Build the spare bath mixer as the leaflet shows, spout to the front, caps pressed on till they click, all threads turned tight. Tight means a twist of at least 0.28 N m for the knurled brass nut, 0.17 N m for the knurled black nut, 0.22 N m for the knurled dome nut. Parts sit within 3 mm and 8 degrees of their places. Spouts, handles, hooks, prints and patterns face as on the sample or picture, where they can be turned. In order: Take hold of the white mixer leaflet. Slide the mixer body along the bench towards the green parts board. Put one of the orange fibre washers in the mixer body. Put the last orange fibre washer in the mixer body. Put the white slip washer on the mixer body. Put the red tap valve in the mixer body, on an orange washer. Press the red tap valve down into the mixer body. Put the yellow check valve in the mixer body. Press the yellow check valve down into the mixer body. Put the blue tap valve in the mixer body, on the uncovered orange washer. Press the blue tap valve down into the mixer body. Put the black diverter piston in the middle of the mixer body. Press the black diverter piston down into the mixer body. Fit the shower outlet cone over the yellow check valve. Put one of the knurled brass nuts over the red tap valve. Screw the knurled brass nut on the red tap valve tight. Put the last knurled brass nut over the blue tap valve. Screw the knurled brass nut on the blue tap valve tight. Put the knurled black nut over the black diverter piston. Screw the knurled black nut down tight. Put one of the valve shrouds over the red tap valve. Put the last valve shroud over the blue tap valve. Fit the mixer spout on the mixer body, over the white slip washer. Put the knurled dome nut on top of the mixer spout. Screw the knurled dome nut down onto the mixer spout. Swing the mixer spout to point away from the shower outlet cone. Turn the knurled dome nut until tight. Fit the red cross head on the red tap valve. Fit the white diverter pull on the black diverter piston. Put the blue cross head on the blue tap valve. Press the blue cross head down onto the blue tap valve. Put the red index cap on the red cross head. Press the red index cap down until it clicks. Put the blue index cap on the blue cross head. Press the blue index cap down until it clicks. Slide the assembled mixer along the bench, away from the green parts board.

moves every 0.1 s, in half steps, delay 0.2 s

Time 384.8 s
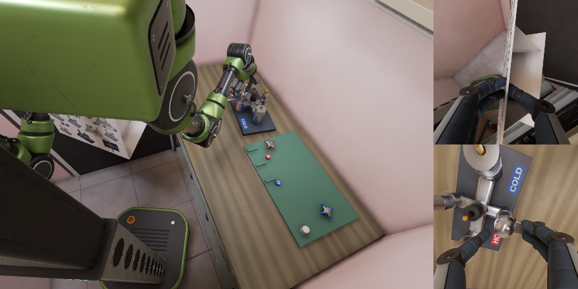C555 R543669445500600500421500438048t500467646i512532647m488533647e496639358 L369650401471596497536513592000t500507644i512494646m488493646e367651322

R504500495i500497501m500496501
Rt500504500i500496500m500496500
Rt500498500i500500501m500499500
Rt500504500i500495500m500496500
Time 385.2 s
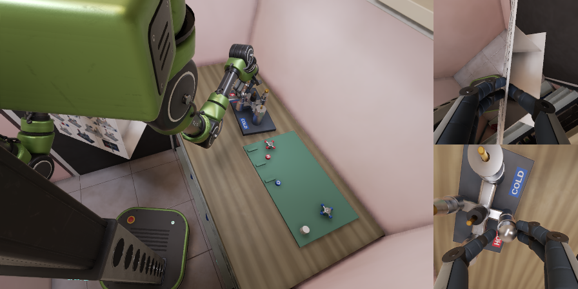C555 R544670444500600500421500438034t500475645i512525647m488526646e496639358 L369650401471596497536513592000t500507644i512494646m488493646e367651322

Rt500502501i500496500m500496500
Ri500495500
Rt500504500i500499500m500499500
Rt500504500m500501500
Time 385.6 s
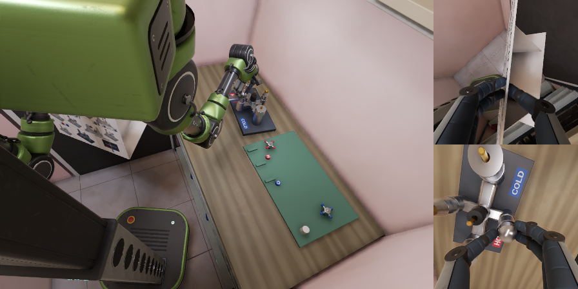C555 R545670444500600500421500438026t500479645i512521647m488522646e496639358 L369650401471596497536513592000t500507644i512494646m488493646e367651322

Rt500510496i500491497m500492498
Rt500521490i500481493m500482494
Rt500528484i500474489m500475490
Rt500527485
Rt500527486
hold
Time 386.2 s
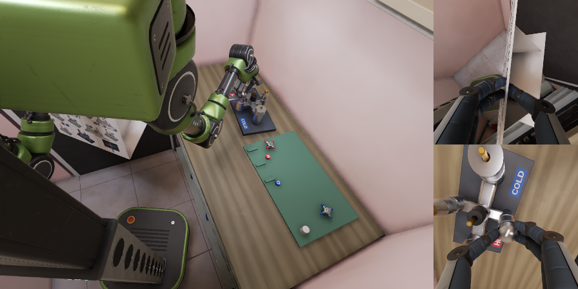C555 R545670444500600500421500438020t500483644i512520646m488520646e496639358 L369650401471596497536513592000t500507644i512494646m488493646e367651322

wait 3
R497494498
R497492498
hold
hold
R498492496501514498500
R500492497501530498500
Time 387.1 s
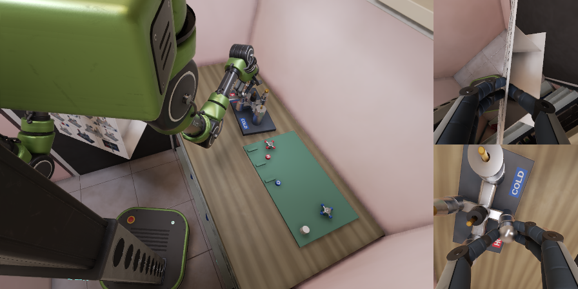C555 R545670444499600500421499438020t500483644i512520646m488520646e496639358 L369650401471596497536513592000t500507644i512494646m488493646e367651322

R500492497501542498500
R500492497500546500500
R500492497501548498500
R498492499501548498500
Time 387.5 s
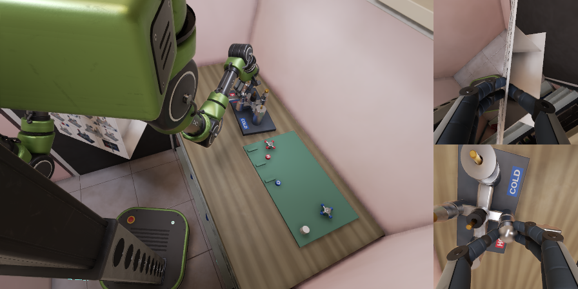C555 R545670444499600500414499449020t500483644i512520646m488520646e496638359 L369650401471596497536513592000t500507644i512494646m488493646e367651322

R498492499501548498500
R498492499501548498500
R498492499500548500500
R498492499500548500500
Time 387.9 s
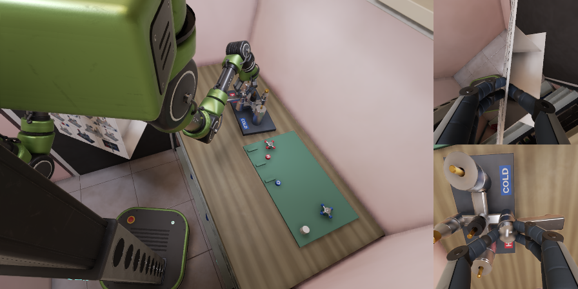C555 R545670444499600500403499474020t500483644i512520646m488520646e496637362 L369650401471596497536513592000t500507644i512494646m488493646e367651322

R498492499498546499500
R498492499500546497500
R498492499500546497500
R498492499501548498500
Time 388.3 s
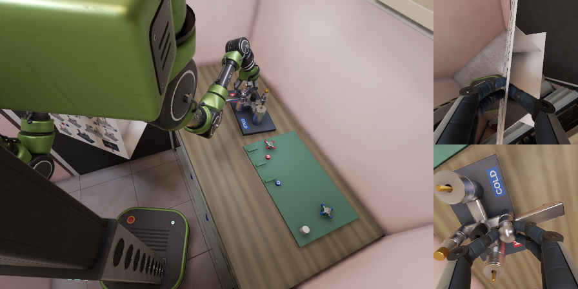C555 R545670444499600500400499504020t500483644i512520646m488520646e497634366 L369650401471596497536513592000t500507644i512494646m488493646e367651322

R498492499501548498500
R500492500500548500500
R500492500500548500500
R500492500500548500500
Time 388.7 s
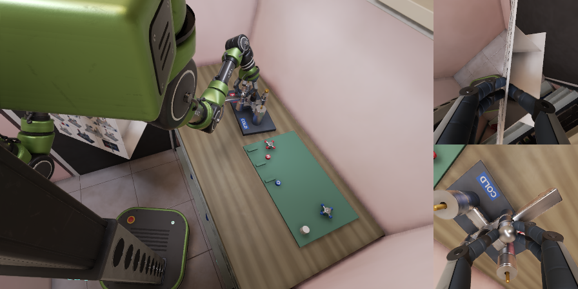C555 R545670443500600500404500528020t500483644i512520646m488520646e497632369 L369650401471596497536513592000t500507644i512494646m488493646e367651322

R500492500501548498500
R500492500500544497500
R500492500500532497500
hold
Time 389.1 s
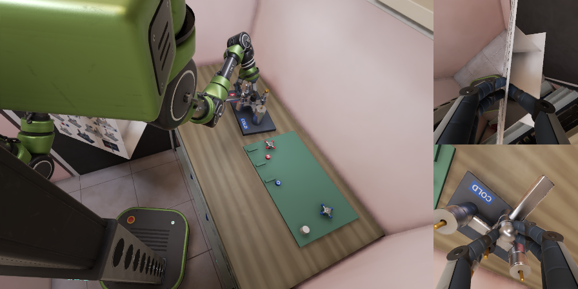C555 R545670443500600501417499555020t500483644i512520646m488520646e499628373 L369650401471596497536513592000t500507644i512494646m488493646e367651322

R500492500500506500500
hold
hold
R498494499t500520491i500481493m500482493
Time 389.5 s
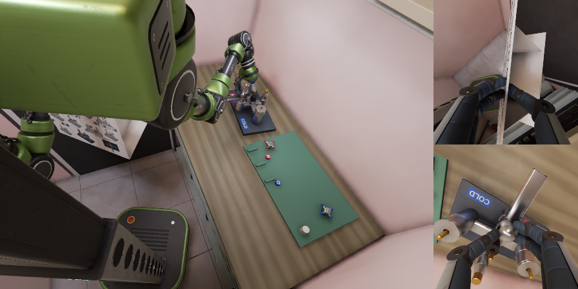C555 R544670443500600500423500564020t500482644i512520646m488520646e500627374 L369650401471596497536513592000t500507644i512494646m488493646e367651322

R498496496t500507497i500493498m500494498
Rt500499500i500501500m500501500
Rt500498500i500502500m500502500
Rt500498500i500503500m500503500
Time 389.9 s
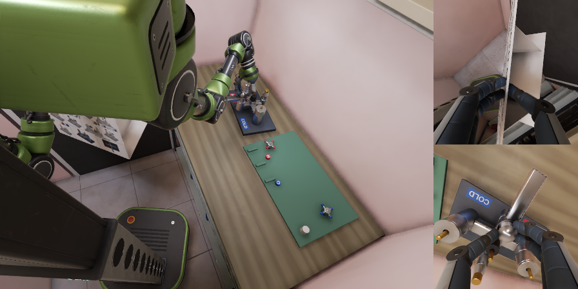C555 R544670443500600500423500564022t500481644i512520646m488521646e500627374 L369650401471596497536513592000t500507644i512494646m488493646e367651322

Rt500497500i500504500m500504500
Rt500494500i500505500m500505500
Rt500494501m500503500
Ri500502500
R498498499500494500500t500499501i500499500
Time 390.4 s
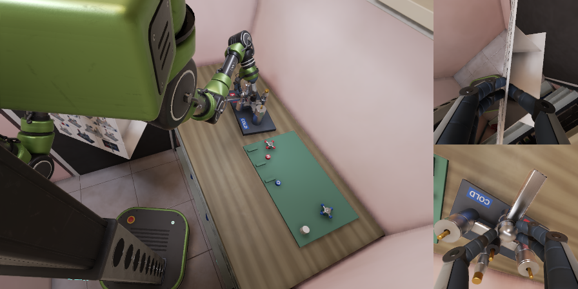C555 R544670443500600500423500564034t500475645i512526647m488526646e500627374 L369650401471596497536513592000t500507644i512494646m488493646e367651322

R498496499502462501500t500504500i500496500m500498500
R497494500502426501500t500501500i500499500m500499500
R498496499500396500500
R498496499500386500500t500498500
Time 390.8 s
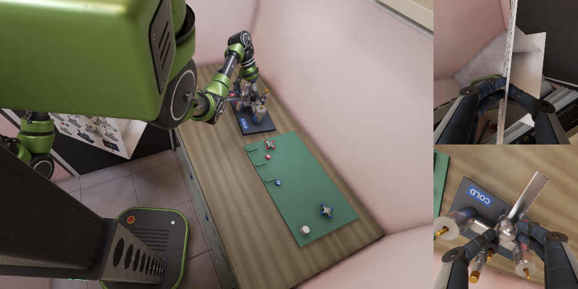C555 R544669443500600500417499556034t500475645i512525647m488526646e499627374 L369650401471596497536513592000t500507644i512494646m488493646e367651322

R498498499501382498500
R498498499503382500500
R500498497501382498500
R500496497501388498500t500504500i500496500m500497500
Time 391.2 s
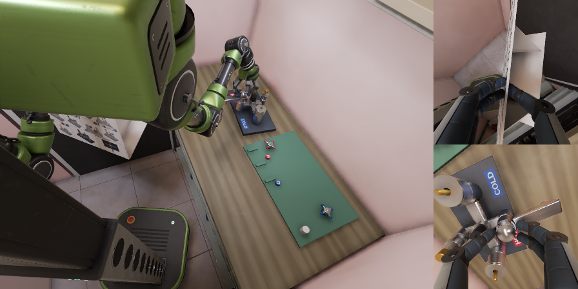C555 R544669444499600500400499494035t500473645i512525647m488526646e496634366 L369650401471596497536513592000t500507644i512494646m488493646e367651322

R500496497501420498500t500505500i500495500m500496500
Rt500505500i500495500
Rt500505500i500495500m500496500
Rt500499500i500495500m500496501
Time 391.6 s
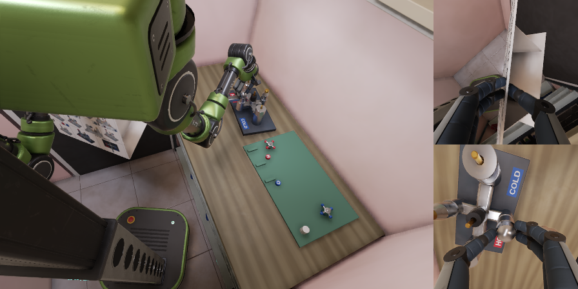C555 R544669444500600500420500439028t500477646i512521647m488523646e496639358 L369650401471596497536513592000t500507644i512494646m488493646e367651322

Rt500499500i500495500m500496501
Rt500507498i500496499m500497499
Rt500520492i500488495m500489495
Rt500530486i500480491m500481492
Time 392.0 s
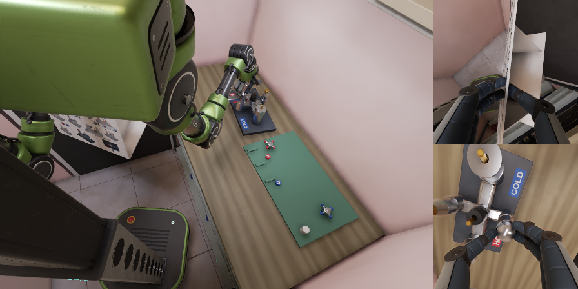C555 R544669444500600500421500438026t500476646i512518647m488520647e496639357 L369650401471596497536513592000t500507644i512494646m488493646e367651322

Rt500531484i500478490m500478491
Ri500478490m500478491
hold
hold
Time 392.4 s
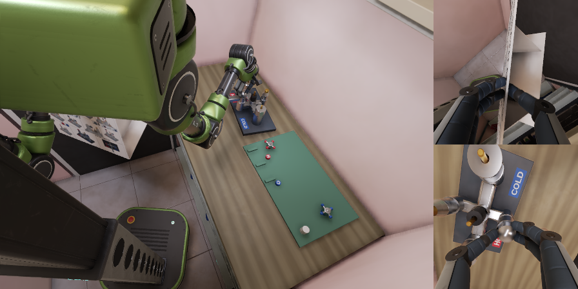C555 R544669444500600500421500439021t500480644i512517646m488520646e496639357 L369650401471596497536513592000t500507644i512494646m488493646e367651322

R497496498500514500500m500477490
R496496499500528500500
R496496499500542500500
R496496499501546498500
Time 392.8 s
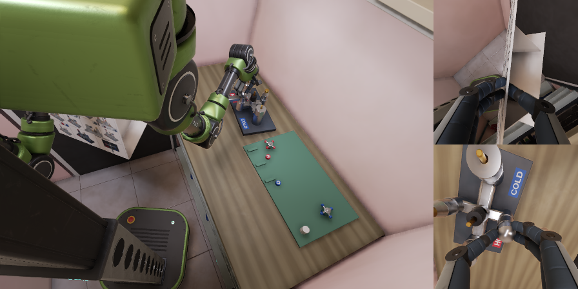C555 R544669444499600500419500441021t500480644i512517646m488520646e496639358 L369650401471596497536513592000t500507644i512494646m488493646e367651322

R496496499501548498500
R496496499501548498500
R498496499500548500500
R497496500498548499500
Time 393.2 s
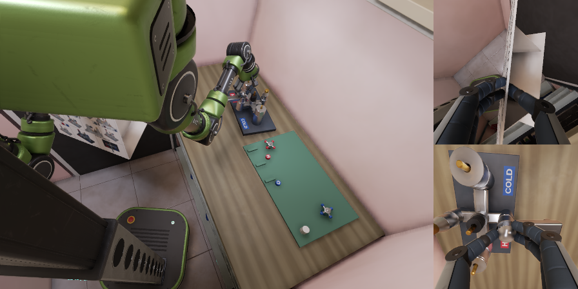C555 R544669444499600500407500464021t500480644i512517646m488519646e496638360 L369650401471596498536513592000t500507644i512494646m488493646e367651322

R497496500498548499500
R497496500500548497500
R497496500501548498500
R498496499501548498500
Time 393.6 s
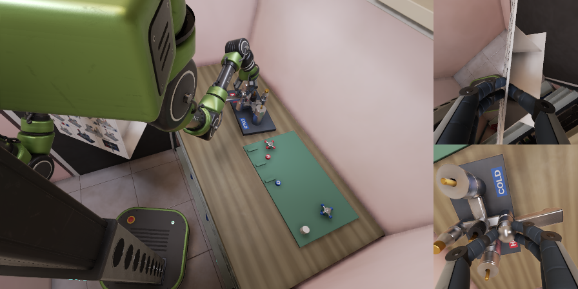C555 R544669443499600500400499490021t500480644i512517646m488520646e496635363 L369650401471596498536513592000t500507644i512494646m488493646e367651322

R498496499501548498500 Lt500475485m500523487
R498496499501548498500
R497496500500548500500
R497496500500548500500
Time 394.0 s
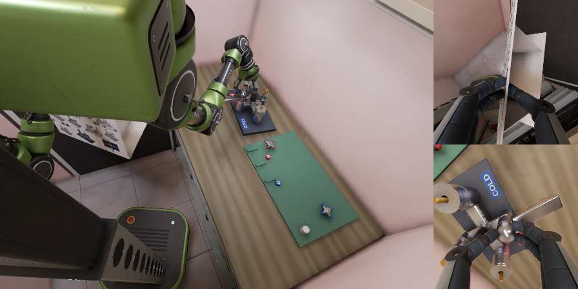C555 R544669443500600500401500517021t500480644i512517646m488520646e497633367 L369650401471596497536513592000t500507644i512494646m488493646e367651322

R498494499498550499500
R500494500500548497500t500528486
R498498499500496500500
Ri500482492m500475489
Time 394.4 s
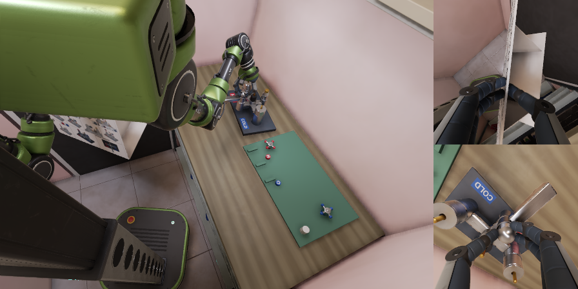C555 R544670443499600500411499545020t500481644i512515645m488520646e498629371 L369650401471596498536513592000t500507644i512494646m488493646e367651322

hold
hold
hold
R497498498500510497500
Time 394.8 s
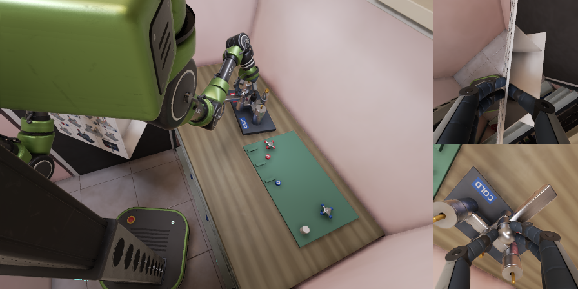C555 R544670443499600500407499538020t500481644i512514645m488520646e498630370 L369650401471596497536513592000t500507644i512494646m488493646e367651322

R497498498500520497500t500526488i500484493m500477490
R497498498500528497500t500520492i500489496m500482493
R498498496500528497500
R498498496498522499500t500521492i500488496m500480493
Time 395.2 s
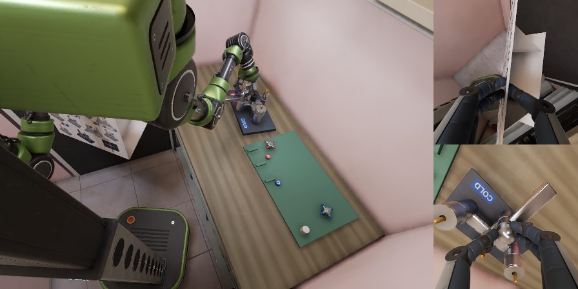C555 R544670443500600500411500545020t500480644i512514645m488520646e498630371 L369650401471596497536513592000t500507644i512494646m488493646e367651322

Rt500524489i500486494m500478491
Rt500527487i500484493m500475489
Rt500528487i500484493m500474489
hold
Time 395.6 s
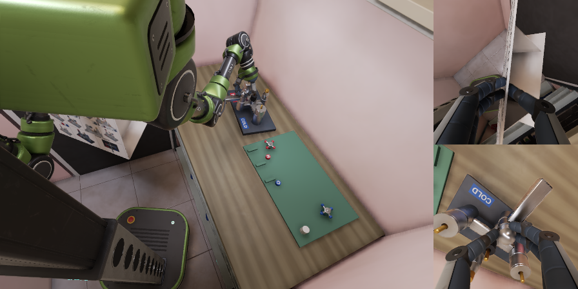C555 R544670443500600500415500553019t500481644i512513645m488521646e498628372 L369650401471596497536513592000t500507644i512494646m488493646e367651322

hold
Rt500514494i500492497m500486495
Rt500499500i500499500m500499500
Rt500498500i500501500m500501500
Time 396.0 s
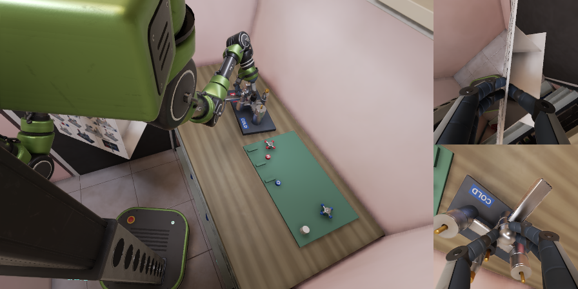C555 R544670443500600500416500554019t500481644i512513645m488521646e499628373 L369650401471596497536513592000t500507644i512494646m488493646e367651322

Rt500498500i500502500m500502500
Rt500497500i500503500m500503500
Rt500495500i500510500m500505500
Rt500495501i500512501
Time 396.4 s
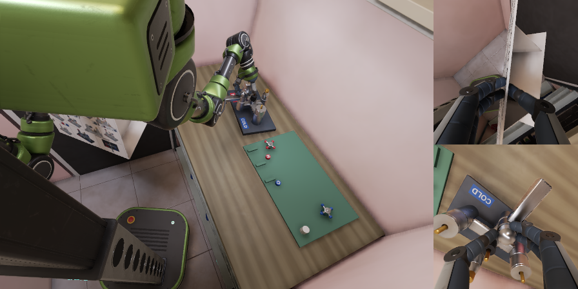C555 R544670443500600500416500554024t500478644i512515645m488524646e499628373 L369650401471596497536513592000t500507644i512494646m488493646e367651322

Ri500510501m500501501
R500496500501482498500t500499501i500503501m500498501
R504496505503452500500m500498500
R505496506502442501500t500505500i500496500m500495500
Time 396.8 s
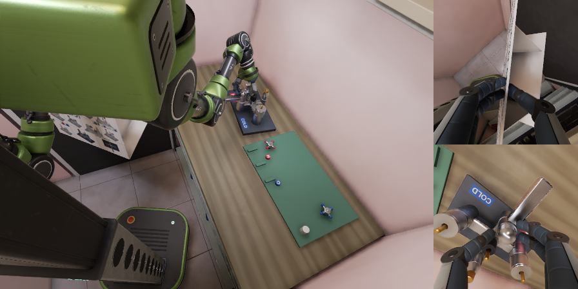C555 R544670443500600500415500553037t500473645i512527646m488527647e499628373 L369650401471596497536513592000t500507644i512494646m488493646e367651322

R503496502500456500500i500495500m500495500
Rt500505500i500495500m500495500
Rt500505500i500495500m500495500
Rt500505500i500495500m500499500
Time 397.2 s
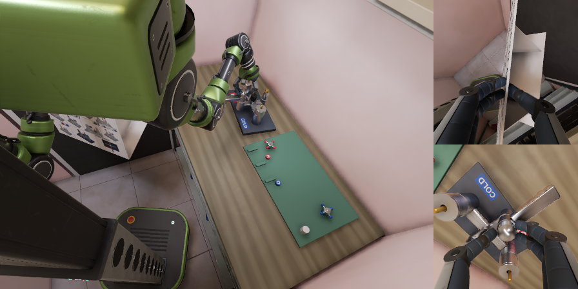C555 R545669444500600500404500529029t500477645i512523647m488522647e498631370 L369650401471596497536513592000t500507644i512494646m488493646e367651322

Rt500505498i500496498m500495498
Rt500516493i500487495m500486495
Rt500526487i500479492m500478492
Rm500480492
Rm500480492
